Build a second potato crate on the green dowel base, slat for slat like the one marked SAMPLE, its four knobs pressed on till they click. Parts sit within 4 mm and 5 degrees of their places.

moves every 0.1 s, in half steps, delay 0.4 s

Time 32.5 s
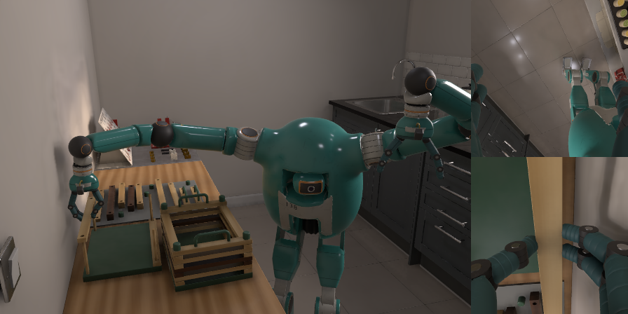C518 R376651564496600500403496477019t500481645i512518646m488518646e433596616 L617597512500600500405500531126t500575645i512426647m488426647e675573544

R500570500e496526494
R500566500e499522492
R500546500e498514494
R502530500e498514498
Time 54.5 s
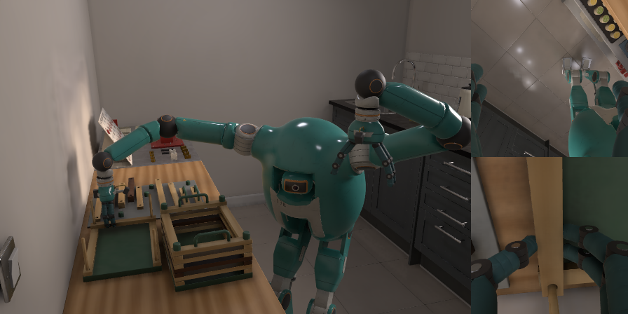C518 R381676602503600495523494403019t500482645i512518647m488518646e432598656 L583597504501600500416500554126t500575645i512426647m488426647e648573520

R494500528
R494500526
R496500524
R497500518
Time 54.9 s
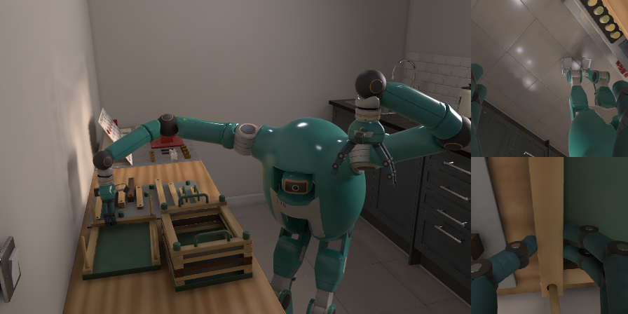C518 R381676605503600494523494403019t500482645i512518647m488518646e432598659 L583597504501600500416500554126t500575645i512426647m488426647e648573520

hold
hold
Rt500521491i500480492m500481493
Rt500508498i500493498m500493498
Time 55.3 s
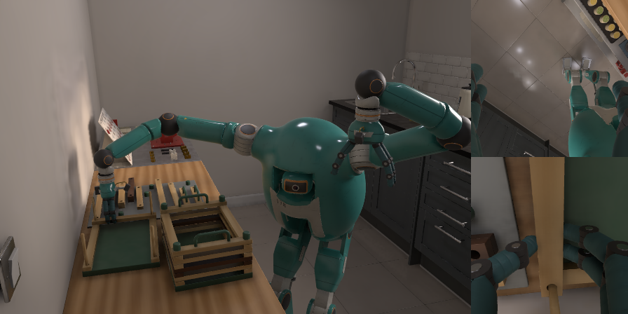C518 R380676610503600494523494403019t500482645i512518647m488518646e433597661 L583597504501600500416500554126t500575645i512426647m488426647e648573520

Rt500499500i500501500m500501500
Rt500498500i500502500m500502500
Rt500497500i500502500m500503500
Rt500496500i500503500m500503500
Ri500502499m500502499
Rm500502499
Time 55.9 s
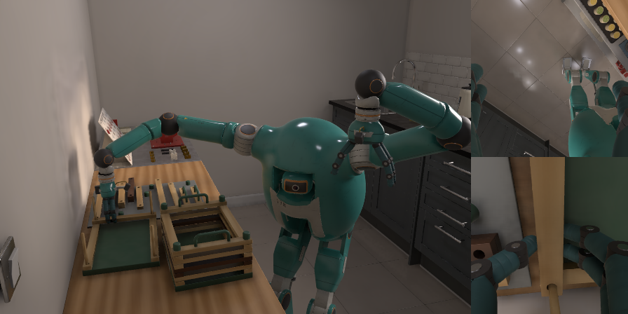C518 R380676611503600494523494403021t500481645i512519647m488519647e433597662 L583597504501600500416500554126t500575645i512426647m488426647e648573520

Rm500500499
hold
R502496502
R503474510500492500500
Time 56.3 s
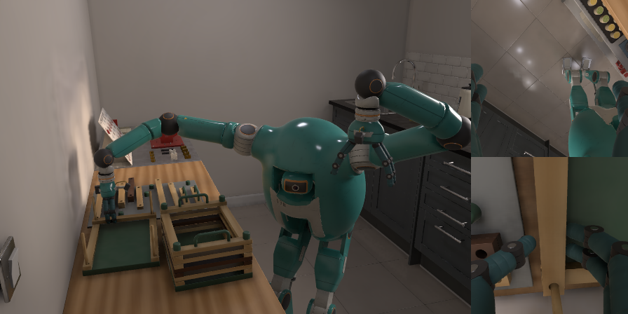C518 R379676611503600495523494403030t500477645i512524647m488524647e433597662 L583597504501600500416500554126t500575645i512426647m488426647e648573520

R504452520500482500500
R507452535500472500500i500499500
R511466541500466500500t500499500
R513480545500464500500m500500501
R511486545500464500500
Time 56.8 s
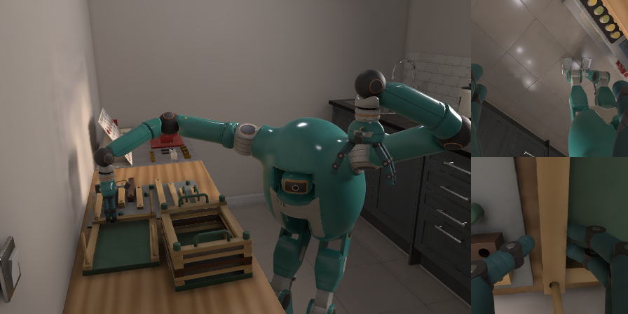C518 R380674612503600495525494403031t500476645i512525647m488524646e433596663 L583597504501600500416500554126t500575645i512426647m488426647e648573520

R511490543502464500500t500499500
R511492543502464500500
R511494545500464500500
R511496545500464500500
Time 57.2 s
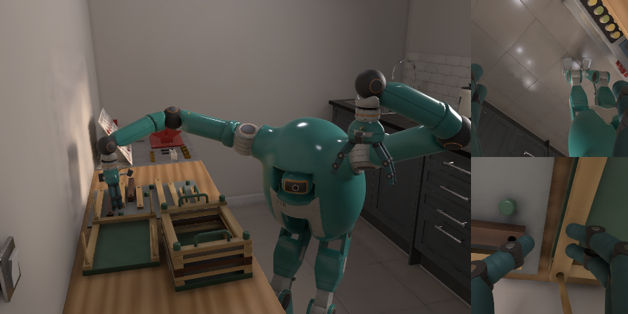C518 R382666621504600495547494412031t500476645i512524647m488524646e436593671 L583597504501600500416500554126t500575645i512426647m488426647e648573520

R511498545500464502500
R511498545500464502500
R513498545500464500500
R513498543500464500500
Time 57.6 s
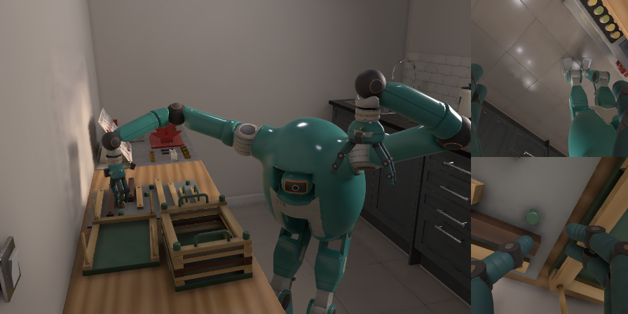C518 R384664630504600497569495428032t500475645i512524647m488524647e440590678 L583597504501600500416500554126t500575645i512426647m488426647e648573520

R511500543500464500500
R511500545500464500500e520496528
R511498545500464500500e522498530
R511498543500464502500
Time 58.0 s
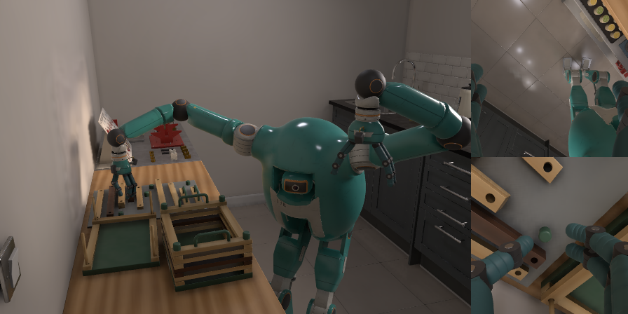C518 R386663640504600498586496450032t500475645i512524647m488524647e444587684 L583597504501600500416500554126t500575645i512426647m488426647e648573520

R513500545500464502500
R513502545500464500500
R511502545500464500500
R511504545500464500500
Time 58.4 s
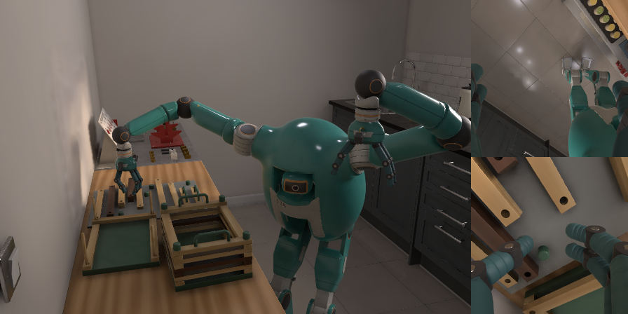C518 R388663650504600499597496475032t500475645i512524647m488524647e448586690 L583597504501600500416500554126t500575645i512426647m488426647e648573520

R511508543500464502500
R509512539500468502500
R506510525500480500500
hold
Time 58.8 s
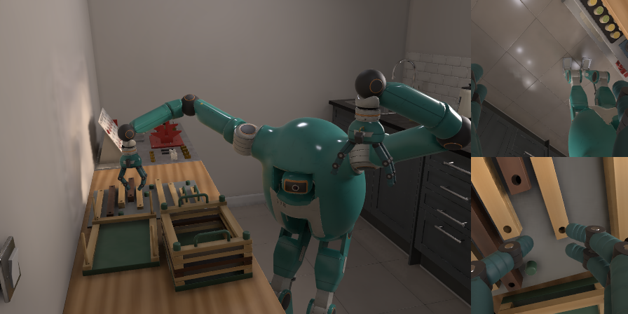C518 R391663660503600500600497502032t500475645i512524647m488524647e453584696 L583597504501600500416500554126t500575645i512426647m488426647e648573520

hold
hold
hold
R500532500
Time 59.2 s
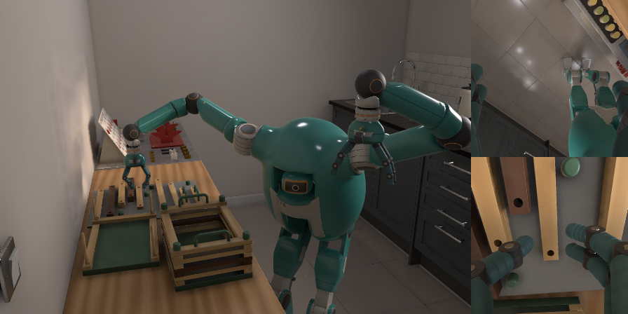C518 R393665668502600501597498524032t500475645i512524647m488524647e456584699 L583597504501600500416500554126t500575645i512426647m488426647e648573520

R498562498
R498564498
R500554498
R502542500
R502532500
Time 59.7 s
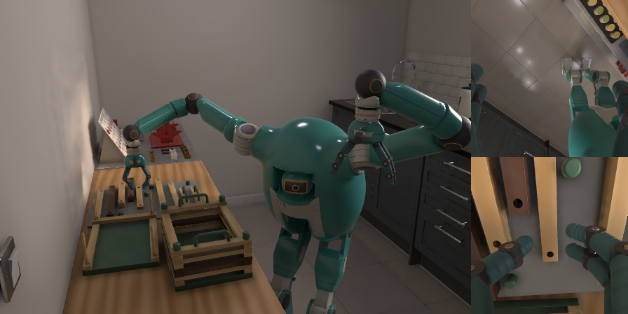C518 R393668668502600501597498525032t500475645i512524647m488524647e455584698 L584597504501600500416500554126t500575645i512426647m488426647e648573520

R500518502
hold
hold
Rt500503501i500496500m500495500
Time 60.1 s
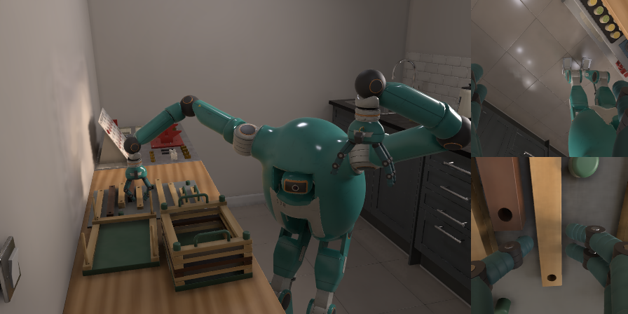C518 R393680668502600501597497525032t500475645i512524647m488524647e451586695 L583597504501600500416500554126t500575645i512426647m488426647e648573520

Ri500495500m500494500
Rt500504501i500495500m500494500
R502504500t500505500i500495500m500494500
Rt500506500i500495500m500494500
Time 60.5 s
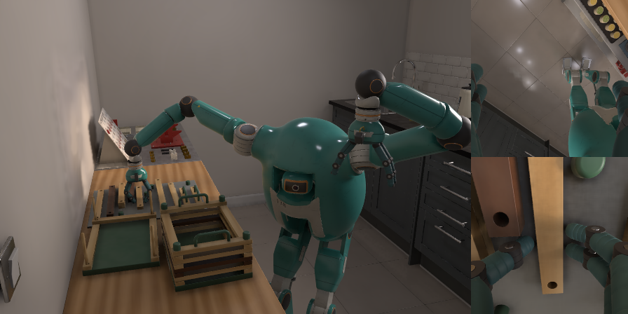C518 R392682668502600501597498525031t500475645i512524647m488524647e451586694 L584597504501600500416500554126t500575645i512426647m488426647e648573520

Rt500501500i500495500m500499500
Rt500507497i500495498m500494497
Rt500519492i500487495m500486494
Rt500530485i500480490m500478490
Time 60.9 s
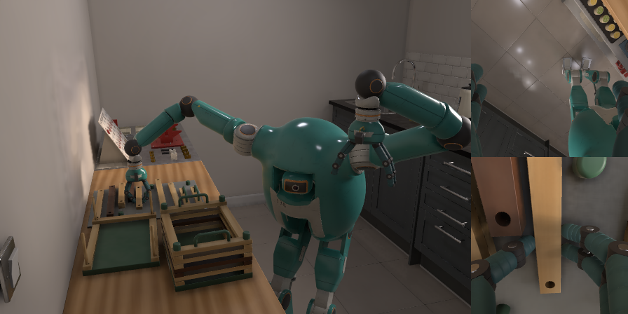C518 R392682668501600501597499525024t500478646i512519647m488518647e451586694 L584597504501600500416500554126t500575645i512426647m488426647e648573520

Rt500531484i500478490m500477490
R502500500t500530485
R502490500
R500474500
R500456500t500529486
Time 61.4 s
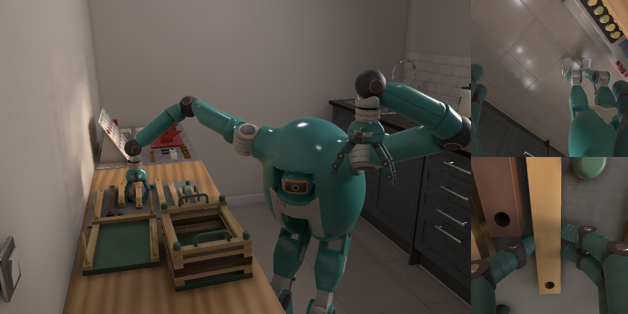C518 R392682668501600501597498525020t500479645i512517646m488516646e451586694 L583597504501600500416500554126t500575645i512426647m488426647e648573520

R500446500
R500440500
R498442500e515498515
R498464500
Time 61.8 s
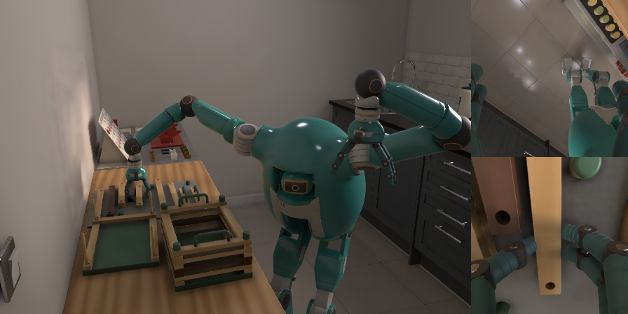C518 R392680668502600501597498525019t500480645i512517646m488516646e452586695 L583597504501600500416500554126t500575645i512426647m488426647e648573520

R500488500
hold
hold
R499476488
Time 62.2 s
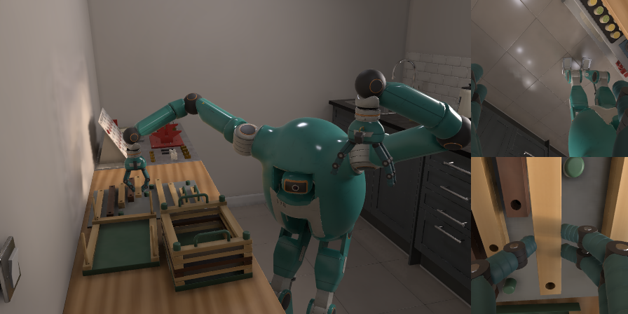C518 R393667668502600501597498525019t500480645i512517646m488516646e455584699 L583597504501600500416500554126t500575645i512426647m488426647e648573520

R498450476
R499436462500500502500
R500430452
R500428446500500502500
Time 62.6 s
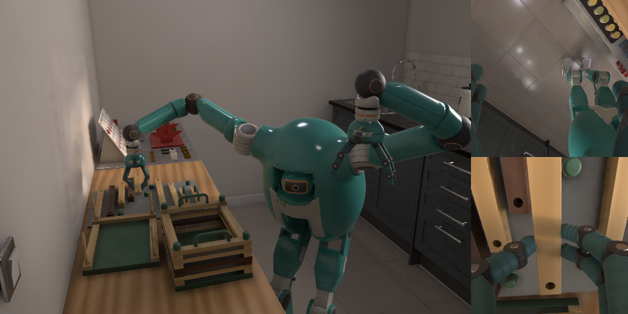C518 R393665667502600501597497525019t500480645i512517646m488516646e456584699 L583597504501600500416500554126t500575645i512426647m488426647e648573520

R498428446
R498430446500498502500
R500436450
R500462470
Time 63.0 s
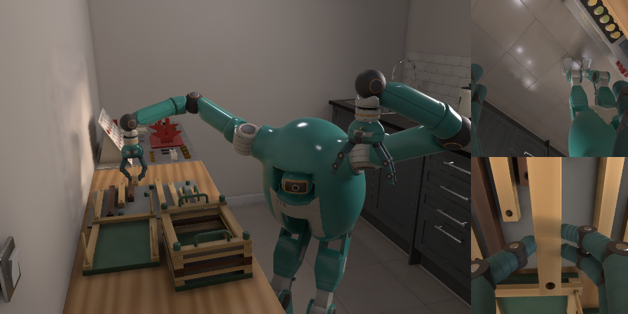C518 R392651658501600500597499524019t500480645i512517646m488516646e456583698 L583597504501600500416500554126t500575645i512426647m488426647e648573520

hold
hold
hold
B500500501
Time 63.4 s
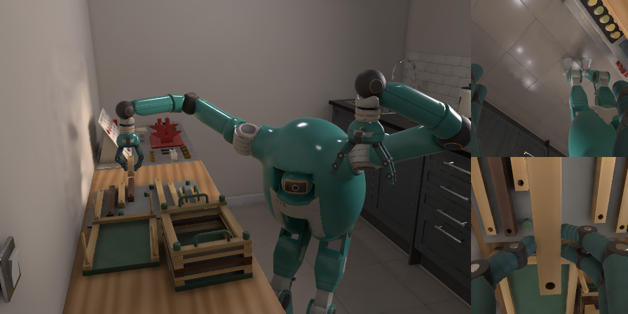C518 R393637647500600500597500525019t500480645i512517646m488516646e452583694 L583597504501600500416500554126t500575645i512426647m488426647e648573520

B502502511
B504504527
B506506544
B508508556
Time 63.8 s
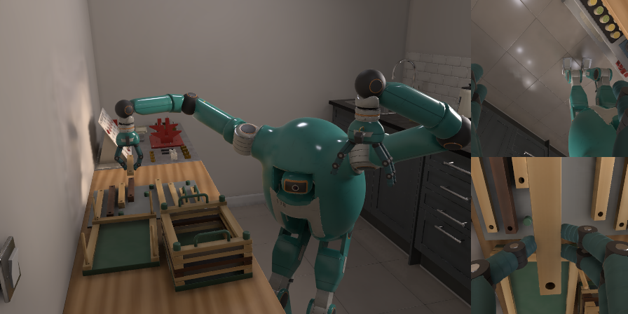C518 R392636647500600500597500525019t500480645i512517646m488516646e452583694 L583597504501600500416500554126t500575645i512426647m488426647e648573520

B509509560
B508508556
B506506545
B504504529
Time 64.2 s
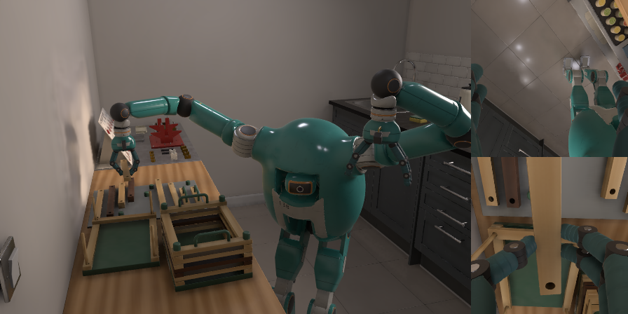C518 R392637627500600500594500534019t500480645i512517646m488516646e448583683 L596597504501600500411500546126t500575645i512426647m488426647e656573524

hold
hold
hold
hold
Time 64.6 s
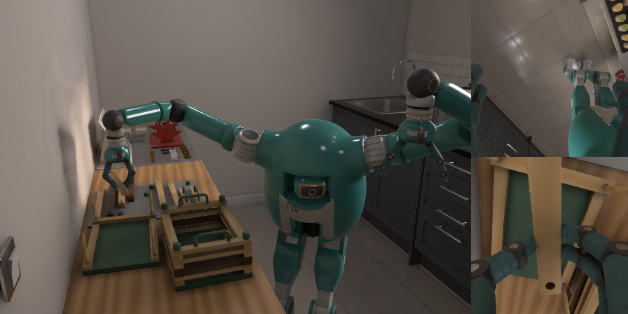C518 R396636595500600500588500548019t500480645i512517646m488516646e442583657 L617597504500600500405500532126t500575645i512426647m488426647e674573535

hold
R499502482500516500500
R499504468500532500500
R499504460502538500500
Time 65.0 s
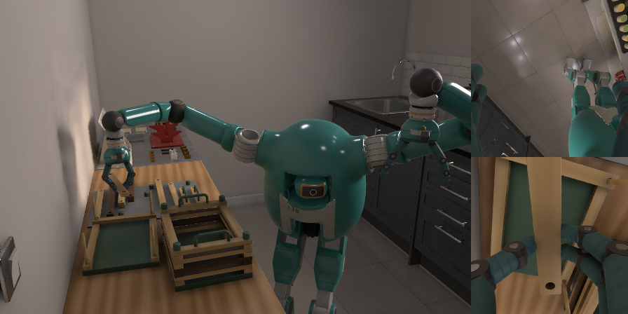C518 R396637594500600500587500549019t500480645i512517646m488516646e442583654 L617597505500600500405500531126t500575645i512426647m488426647e676573536

R499504460502538500500
R499504460500538500500
R499504462500538500500
R499504462500538500500i500477489m500476489
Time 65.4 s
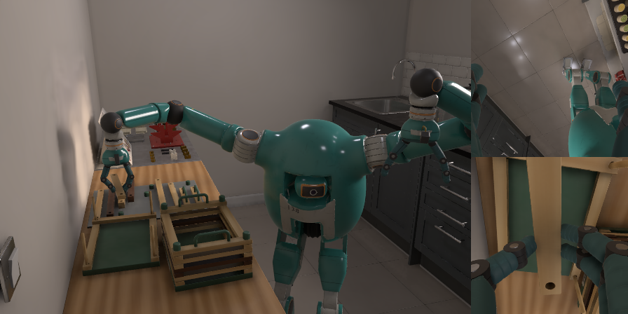C518 R396637589500600500594500535019t500480645i512517646m488516646e441583651 L618597505501600500405500531126t500575645i512426647m488426647e675573536

R499506462500536498500
R499506462500536498500
R499504462500538500500
R499504462500538500500
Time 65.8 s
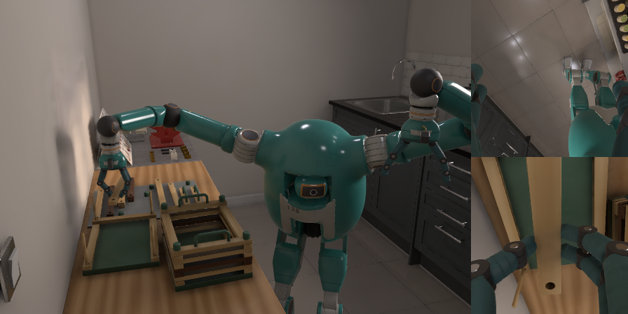C518 R396638580501600500600499507019t500480645i512517646m488516646e438585644 L618597505501600500405500531126t500575645i512426647m488426647e676573536

R499504462500538500500
R499504460500538500500
R499504460500536500500
R499504462500536500500
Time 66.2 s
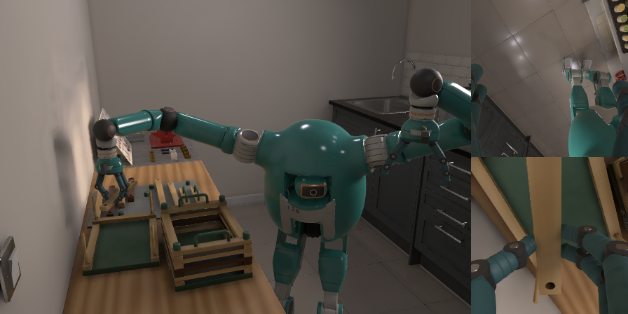C518 R396639572502600500598498478019t500480645i512517646m488516646e435587637 L618597504501600500405500531126t500575645i512426647m488426647e676573536

R499504462500538498500
R499504462500538498500
R499506462500538500500
R499506460500538500500
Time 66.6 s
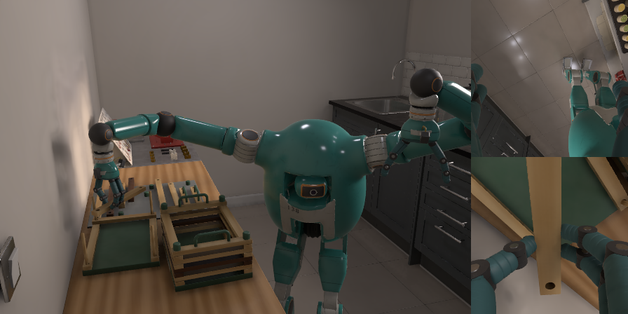C518 R396640563502600500588498452019t500480645i512517646m488516646e434590629 L618597504501600500405500531126t500575645i512426647m488426647e676573536

R499504460500536500500e503500462
R499504462500536500500e503502464
R499504462498538500500e501508464
R499510462498538500500e501508462
